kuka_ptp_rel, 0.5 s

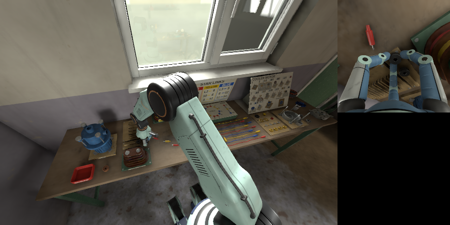R joints -15 37 97 -5 35 -82, 481 140 741, 1 0 -100, -19 98 0, 23, tips 0 -17 146, 21 13 146, -14 7 144. Torso joints 177. Base. Head -26 46. Camera 51 175 1428, 63 -30 -72, -44 -90 0

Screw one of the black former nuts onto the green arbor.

PTP_REL {A1 -1.20, A2 -5.66, A3 1.19, A4 0.11, A5 4.49, A6 0.86}
GRIP(6.6)
SET_thumb({thumb_x 0.0, thumb_y -3.5, thumb_z 1.7})
SET_index({index_x 3.4, index_y 2.0, index_z 2.2})
SET_middle({middle_x -4.3, middle_y 3.7, middle_z 3.9})
